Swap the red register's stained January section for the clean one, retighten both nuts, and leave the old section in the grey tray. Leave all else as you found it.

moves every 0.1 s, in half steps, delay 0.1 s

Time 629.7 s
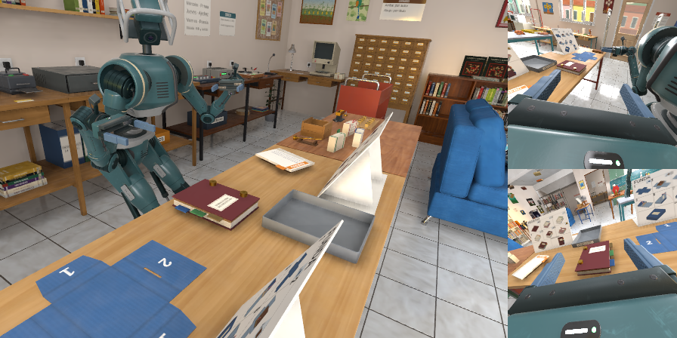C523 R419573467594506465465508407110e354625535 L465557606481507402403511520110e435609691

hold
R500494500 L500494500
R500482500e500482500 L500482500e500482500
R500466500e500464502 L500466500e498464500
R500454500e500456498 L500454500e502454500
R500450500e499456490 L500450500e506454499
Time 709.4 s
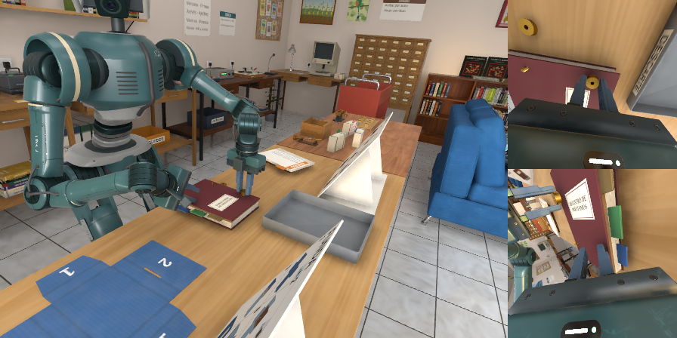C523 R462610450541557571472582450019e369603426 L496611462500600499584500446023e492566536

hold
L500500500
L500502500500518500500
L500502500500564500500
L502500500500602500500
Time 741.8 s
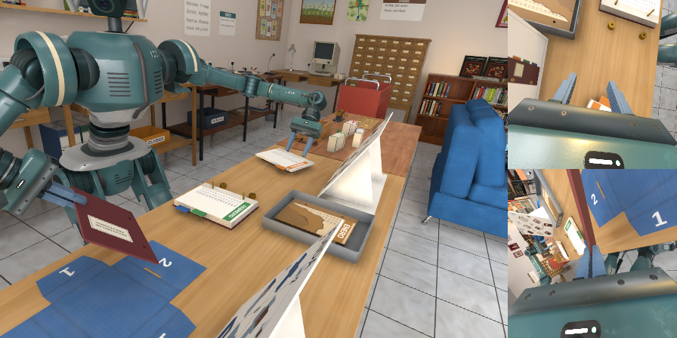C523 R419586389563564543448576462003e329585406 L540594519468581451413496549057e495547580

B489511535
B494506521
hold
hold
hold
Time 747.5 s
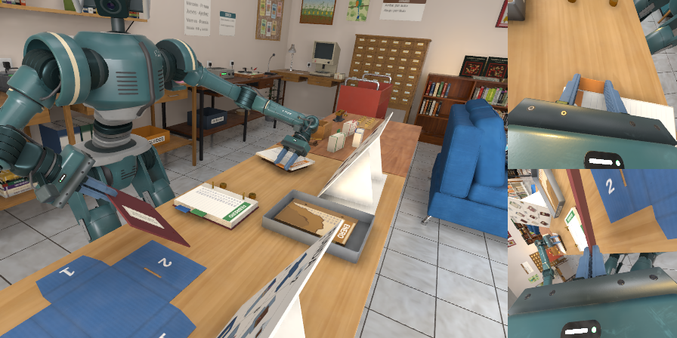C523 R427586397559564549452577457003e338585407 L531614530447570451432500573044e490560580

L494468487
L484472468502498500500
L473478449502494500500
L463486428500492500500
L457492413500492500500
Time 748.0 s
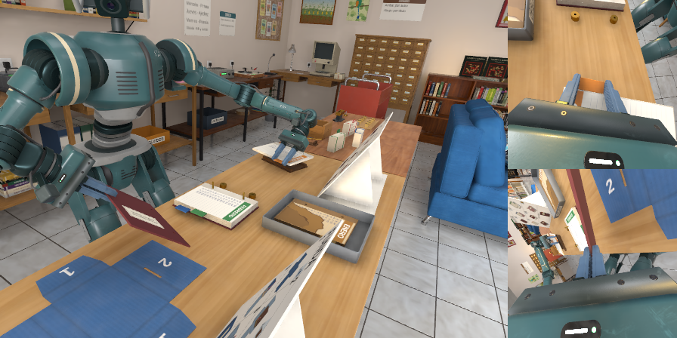C523 R427586397559564549452577457003e338585407 L526607521449570450430500571044e489558584

L452496403502492500500
L447498402502492500500
L447498400500492500500
L449496402500490500500
L449496402502490500500
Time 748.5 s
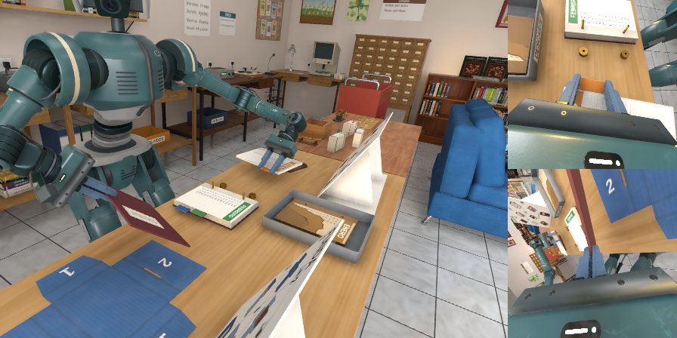C523 R427586398559564549452577457003e338585407 L512606495453570446425500566044e489563581

L449496402502490498500
L449496400500492498500
L449496402500492500500
L449496402502490500500
L450496404502490500500
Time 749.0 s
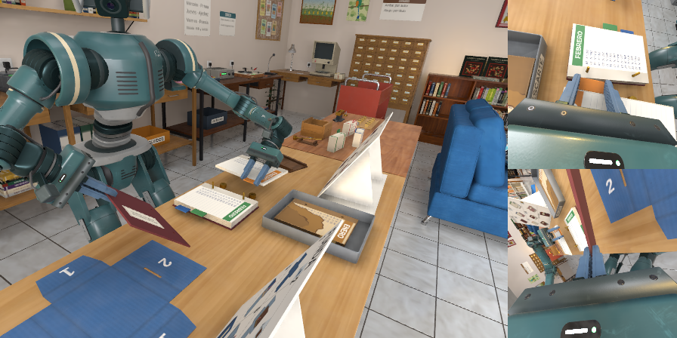C523 R427586397559564549452576457003e338585407 L498605468458570442419500559044e490568570

L450496404502490500500
L450496404502490500500
L452498405500492498500
L455500413500492498500
L464502434502492500500
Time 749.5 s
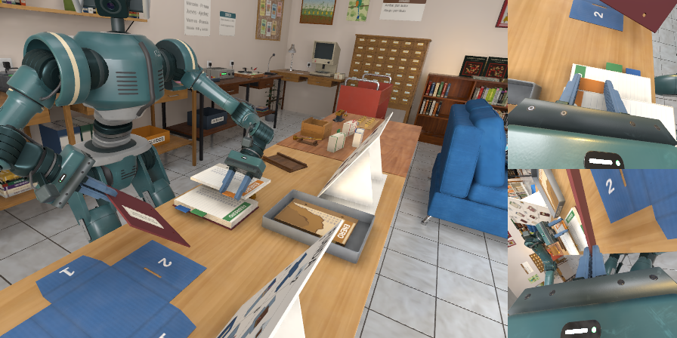C523 R427586397559564549452577457003e338585407 L485605442463570439414500552044e491572551

L474504451
L486506471
L495506489
L500504498500498500500
hold
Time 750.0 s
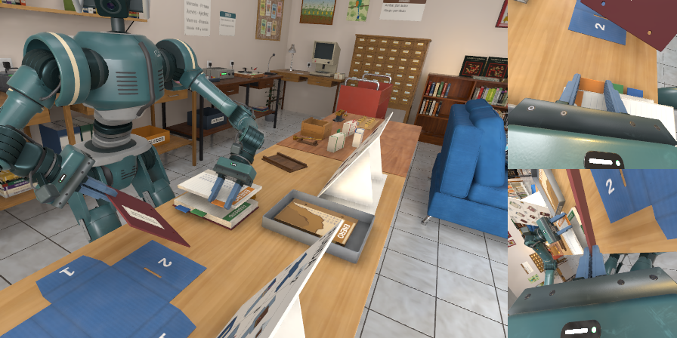C523 R427586397559564549452577457003e338585407 L480606432465570438413500549044e489573540

L500500502502500500500
L500498502
hold
hold
L498500498
L496502497
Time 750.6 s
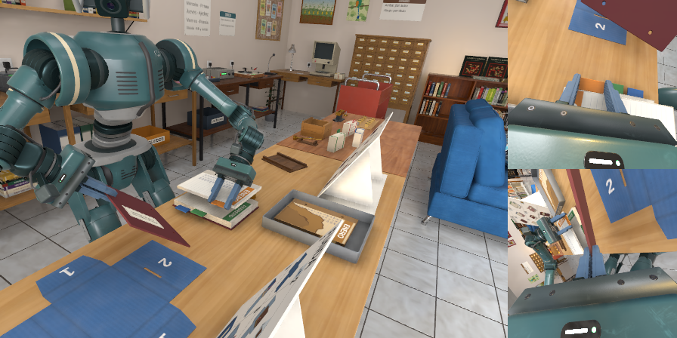C523 R427586397559564549452577457003e338585407 L480606432465570438413500549044e489573541

L493504493
L491504489
L490506487
L493506491502502500500
L496504497
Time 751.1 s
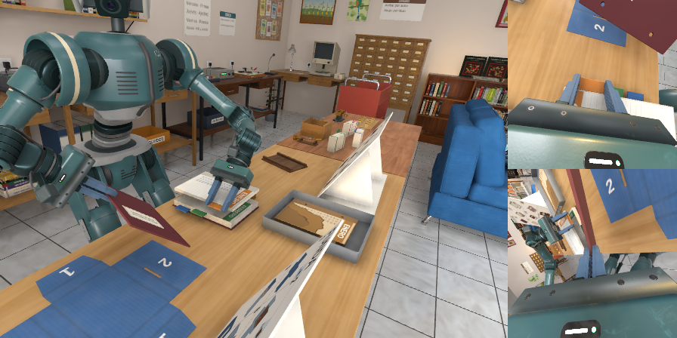C523 R427586397559564549452577457003e338585407 L478608430465570438413500549044e488573538

L498502498
hold
hold
hold
L500502502
L500506502
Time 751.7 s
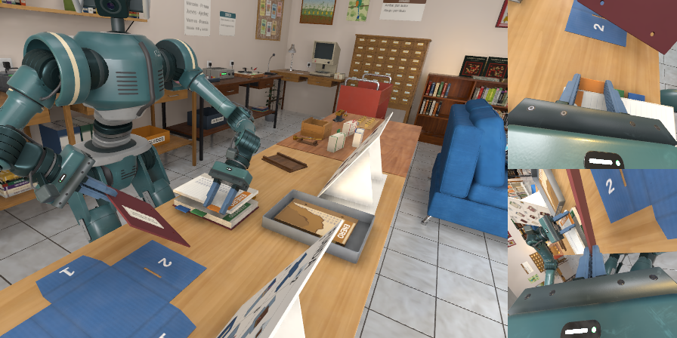C523 R427586397559564549452577457003e338585407 L477609429465570438413500550044e488574537

L500510500
L500510500
L500496500
hold
hold
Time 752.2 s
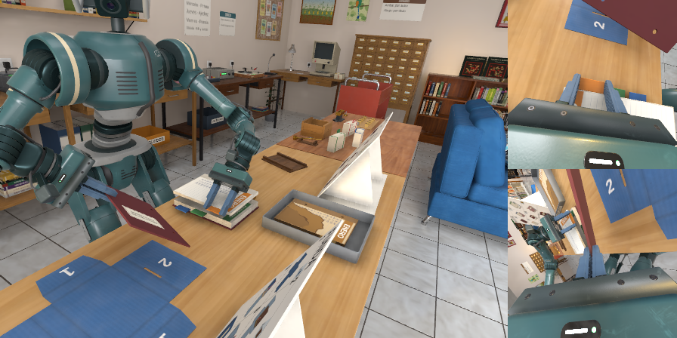C523 R427586397559564549452577457003e338585407 L477609429465570438413500550044e488574537

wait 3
L500500500
hold
L500500502
hold
hold
L498500502
hold
L498500500
hold
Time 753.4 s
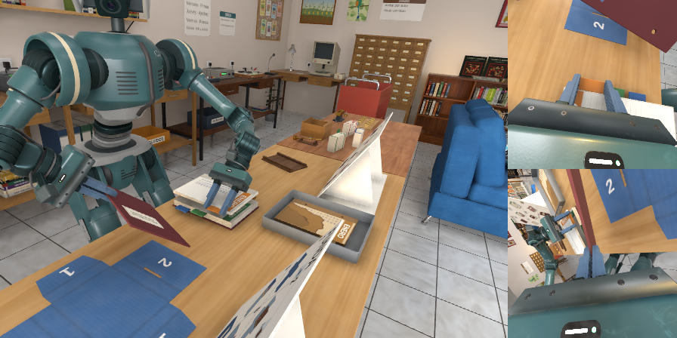C523 R427586397559564549452577457003e338585407 L477610429465570439413500550044e488574538

L498500498
L500500498
hold
L502498498
L502498500498500500500
hold
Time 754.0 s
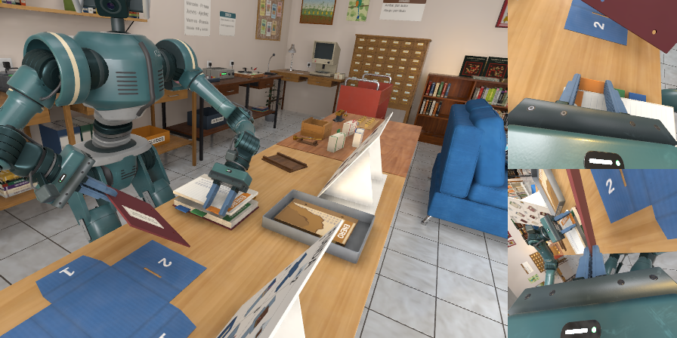C523 R427586397559564549452577457003e338585407 L477610429465570438413500550044e488574537

hold
L500500502500500500500
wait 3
L500502500
L500506500
L498508500
L500498500500500500500
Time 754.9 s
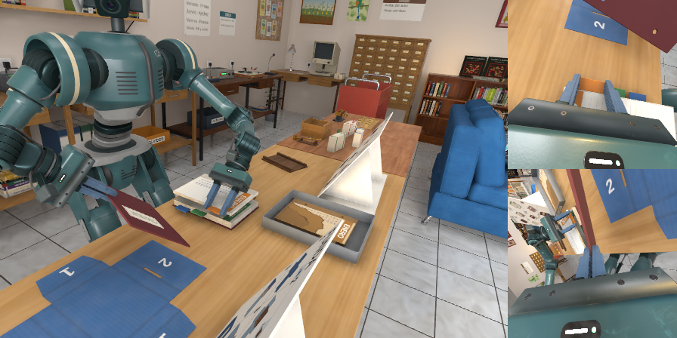C523 R427586397559564549452577457003e338585407 L477610429465571439413499549044e488574537

L500496500498500500500
hold
hold
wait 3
L502500502
hold
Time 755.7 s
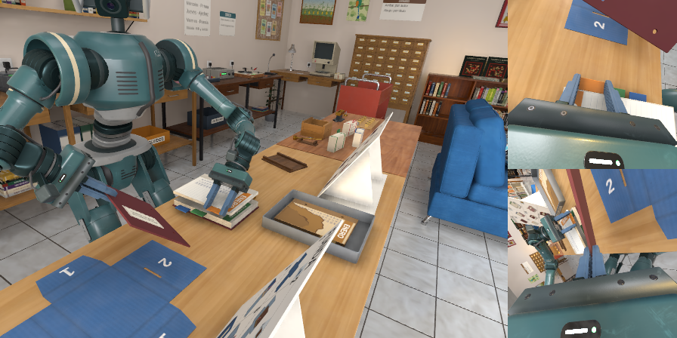C523 R427586397559564549452577457003e338585407 L477610429465570438413500549044e488574537

L500500504
L499500504
L496500502
L496500500498500500500
L496500499
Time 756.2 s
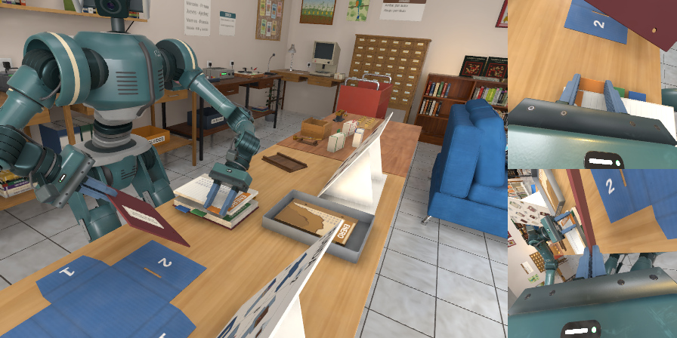C523 R427586397559564549452577457003e338585407 L477610430465571439413499549044e488574538

hold
L500500496
hold
L501500496
hold
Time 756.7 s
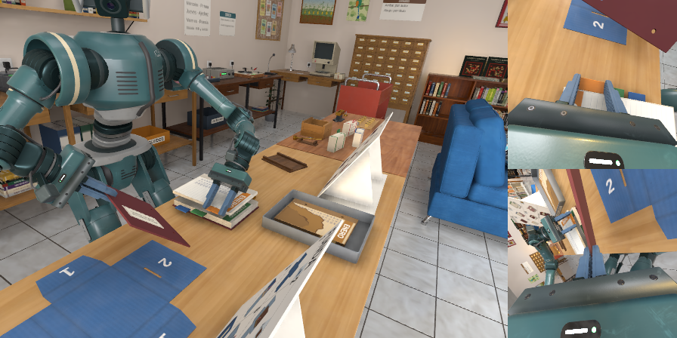C523 R427586397559564549452577457003e338585407 L477610429464570439413499549044e488574538

L504500498
L504500500
hold
L500500502
L498500502
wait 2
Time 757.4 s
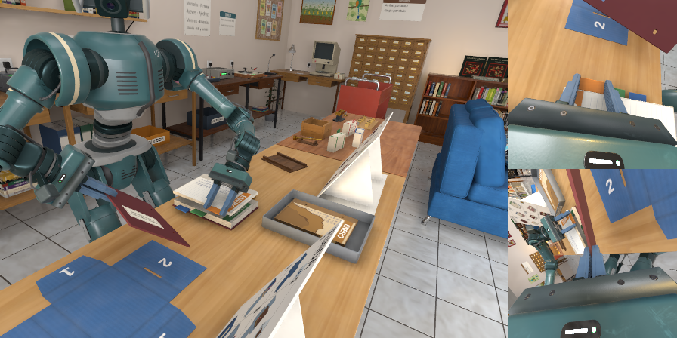C523 R427586397559564549452577457003e338585407 L477610429465570438413499549044e488574538

hold
L500502500
L500506500
L500508500
L500510500
L500510500
L498510500
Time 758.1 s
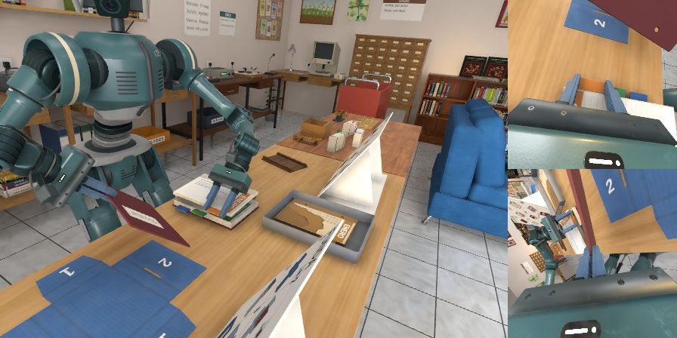C523 R427586397559564549452577457003e338585407 L477611429465571439413499549044e488574537

L498510500
L500498500500500500500
L500496500498500500500
hold
hold
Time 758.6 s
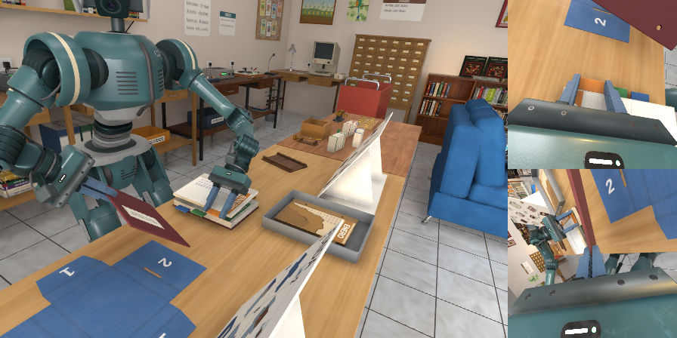C523 R427586397559564549452577457003e338585407 L477612429465571438413500549044e487575538

hold
hold
L500496500498500502500
L500492500496500502500
L500490500496500502500
L500488498496500502500
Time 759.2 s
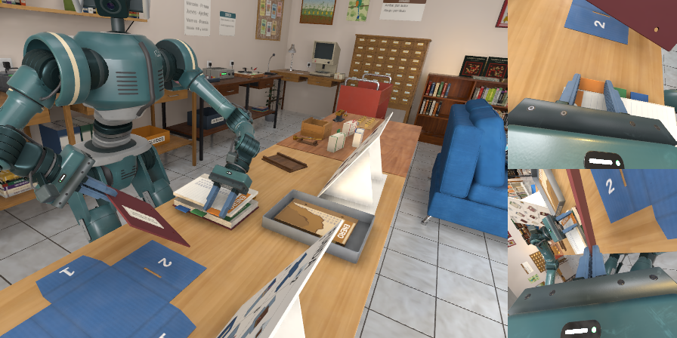C523 R427586397559564549452577457003e338585407 L477611429464569437413500549044e487575538

L502486498495500505500
L502488500495502505500
L504492500497502504500
L502494500498500502500
hold
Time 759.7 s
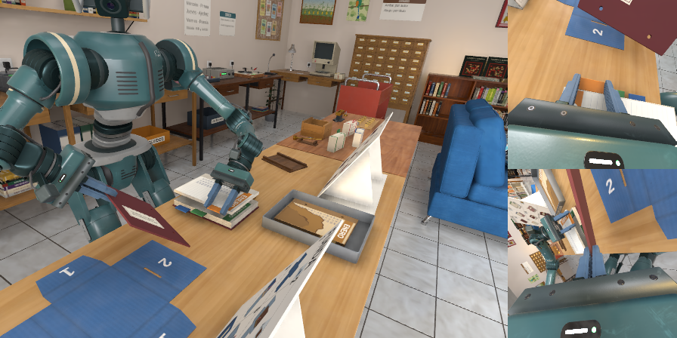C523 R427586397559564549452577457003e338585407 L478609429461564434413499550044e487576539

L500498500500500500500
hold
hold
L500498500
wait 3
L500502500
L500504500
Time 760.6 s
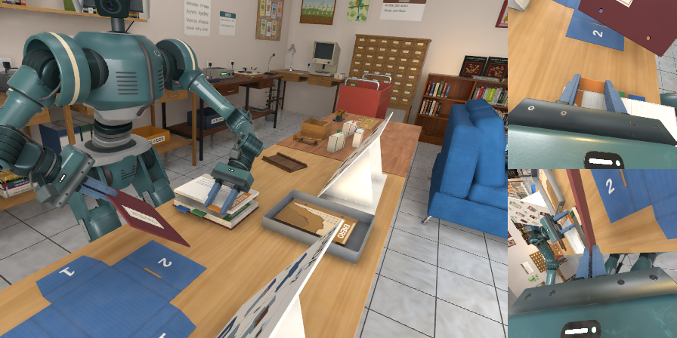C523 R427586397559564549452577457003e338585407 L478608429462564433413500550044e487576539

L500508500
L500510500
L500510502
L500510502
L500510502
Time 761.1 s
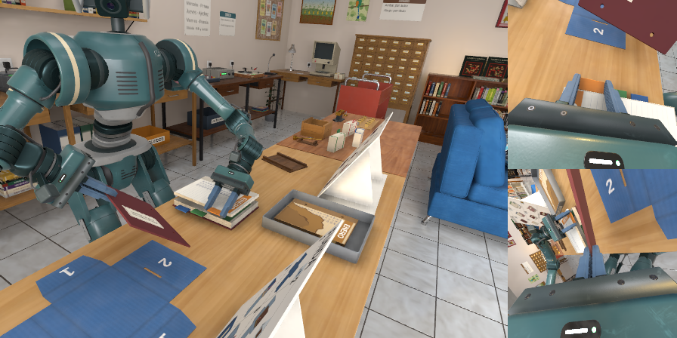C523 R427586397559564549452577457003e338585407 L478611429462564433413500550044e486577539

L500510500
L500510500
L500496500
hold
hold
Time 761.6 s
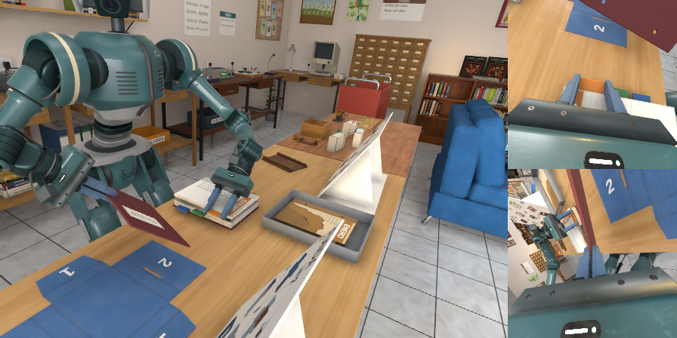C523 R427586397559564549452577457003e338585407 L478612429462564434413500550044e486577539

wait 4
L502500500
L502500502
L500500502
L498500502
hold
L498500502
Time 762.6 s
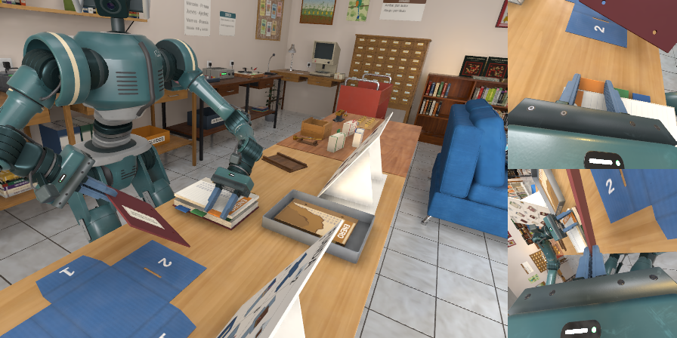C523 R427586397559564549452577457003e338585407 L478612429462564433413500550044e486577539

L498500502
L498500500
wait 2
L500500498
L502500498
hold
L502498502
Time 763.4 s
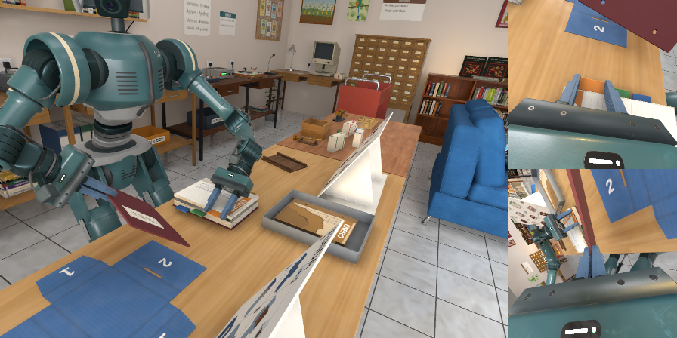C523 R427586397559564549452577457003e338585407 L478612428462564433413500550044e486577539

hold
hold
L498500500
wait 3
L500500502
L500504502
L500506500
L500508500
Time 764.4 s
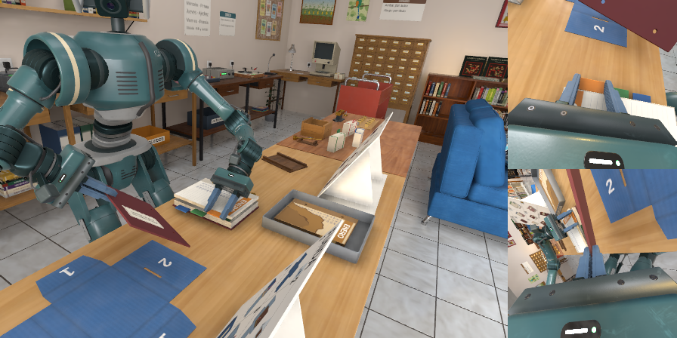C523 R427586397559564549452577457003e338585407 L478612429462564433413500550044e486577539

L500508500
L500508502
L500506502
hold
hold
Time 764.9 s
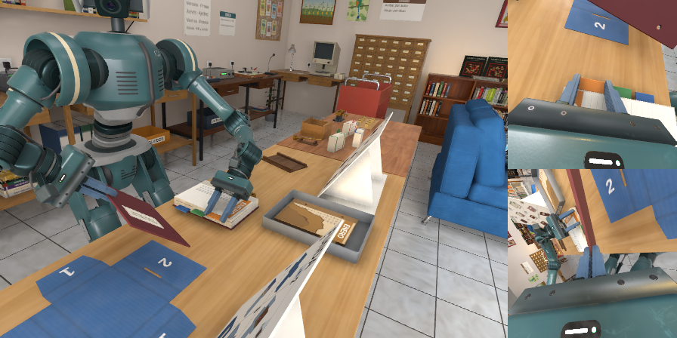C523 R427586397559564549452577457003e338585407 L478615429462564433413500550044e485578539

hold
L500500500498500500510
L500500500498500500509
hold
hold
R502500504 L500498500
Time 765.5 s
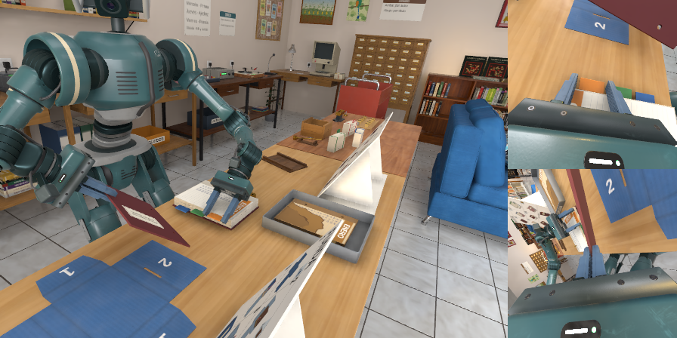C523 R427586397559564549452577457003e338585407 L478615429462564433413500550053e485578539

R507502509502498498500 L500492500
R515504520505494495500 L500482502
R523508535509492493500 L505472505
R532512548513490490500 L514464516502498500500
R542514561514486486500 L524460529
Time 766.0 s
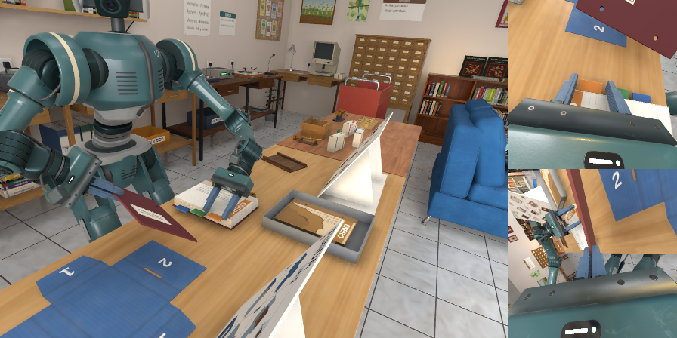C523 R430587402559561553456579458003e340587408 L478611429462564433413500550053e486577540

R547518571516484484500 L536460544504500500500
R549518572518484484500e540534531 L545462555504500498500
R550518574520482483500e547536534 L552462562504500498500
R550518576518482484500e547532534 L552464564
R550518574518484486500e547528534 L552464564504500500500
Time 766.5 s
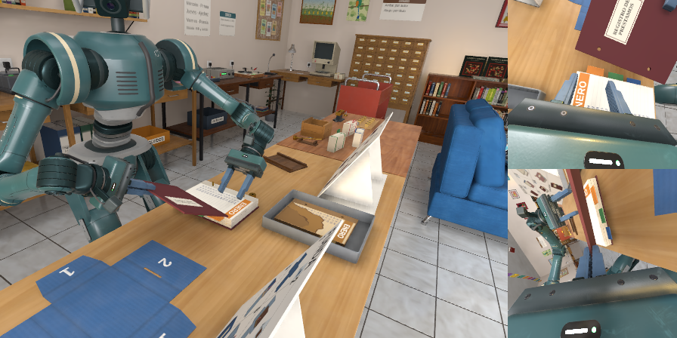C523 R443592421556543570473590466003e350595415 L488601442463566435413500549053e491571550

R549518572516484486500e547524534 L552464564504500498500
R547518567515486488500e542520533 L550466562504500498500
R539518558511490491500e536516530 L543470555504500500500
R530518545507494493500 L536474544504500500500
R522516531505496495500 L524484529
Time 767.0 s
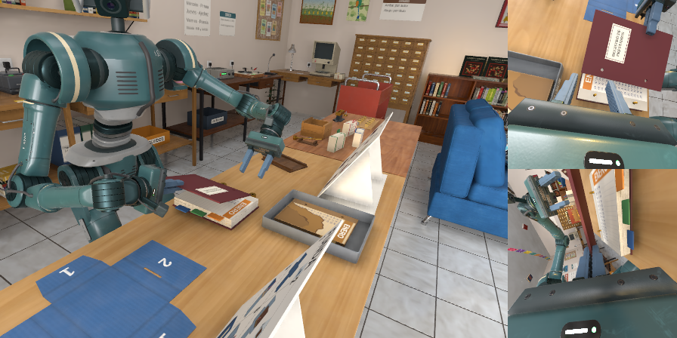C523 R456597440549526583488596477003e361602424 L501591458465569437413500548053e494564562

R514512518 L514492516
R505508509
R500504502 L500498500
hold
hold
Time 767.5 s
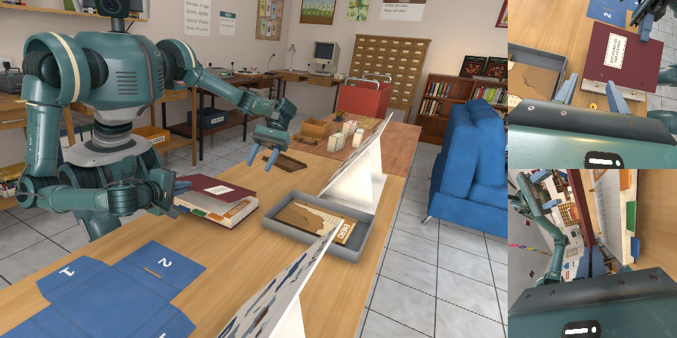C523 R459600445548524584490597478003e364603427 L505589463465570437413499548053e494562565

L500500500
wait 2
R502502504
R505504509
R510508517
R513510521
R512510519
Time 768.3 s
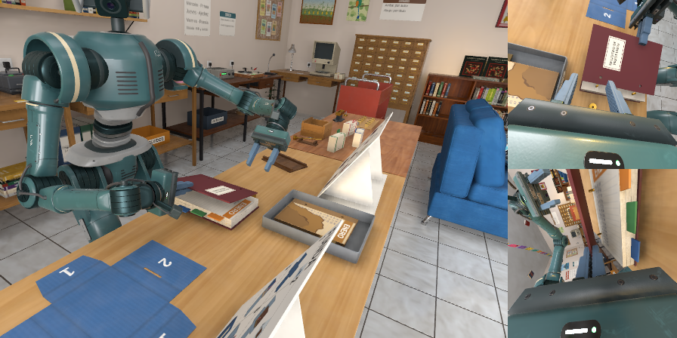C523 R460601447548524584490597478003e364603427 L505589463465570437413499548053e495562565

R510510515500502500500
R505506509
R501504506
R500502502
hold
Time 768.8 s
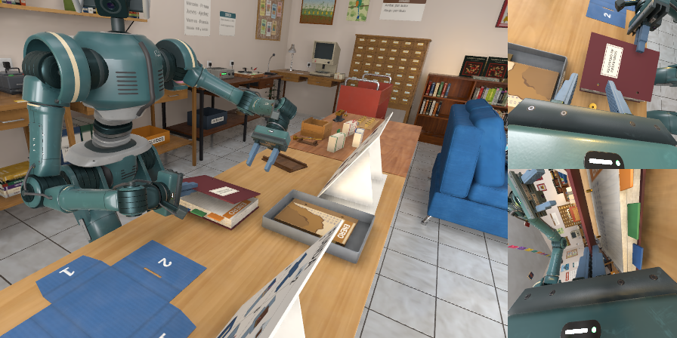C523 R462603450549524584490597478003e365604429 L505589463465570437413499548053e495562565

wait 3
R500500500
R502504500
R502508500
R500508500
R500508500
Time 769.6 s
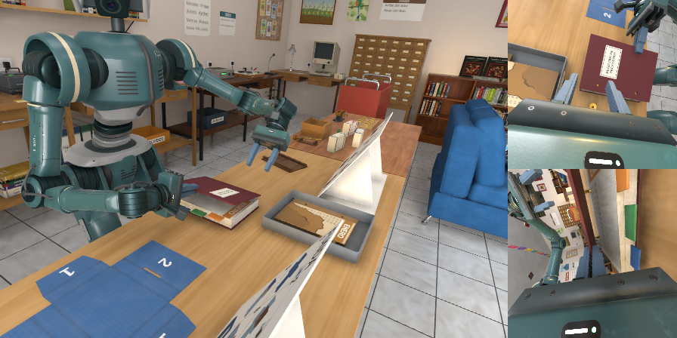C523 R462605450549524584490597478003e365604430 L505589463465570437413499548053e495562565

R500508500
R500508500
R500510500
hold
R500502500
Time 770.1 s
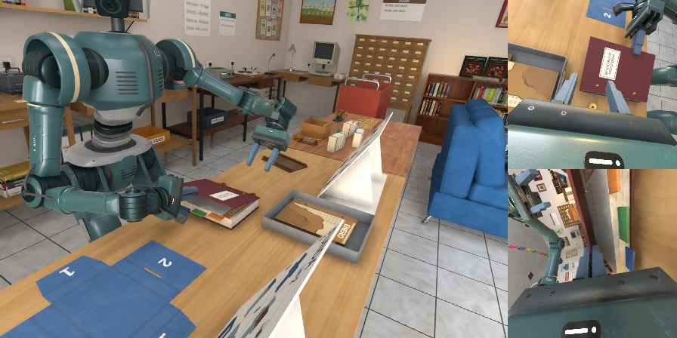C523 R462607450549524584490597478003e365604430 L505589463465570437413499548053e495562565

hold
hold
R500500500500500500517
hold
hold
hold
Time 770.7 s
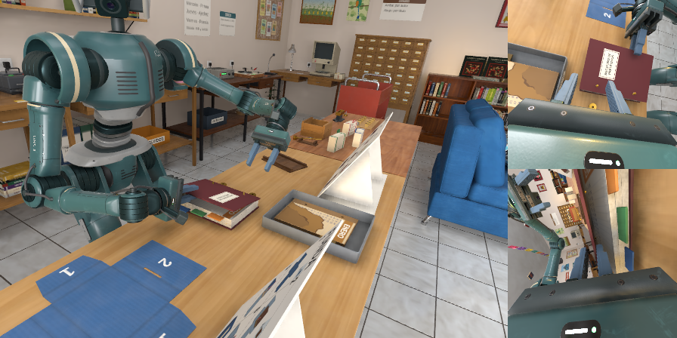C523 R462607450549524584490597479020e365604430 L505589463465570437413499548053e495562565

R500500498498500502500
R498502498494500503500
R496506497491500505500
R495508495485500510500e499498490
R495508493481500510500
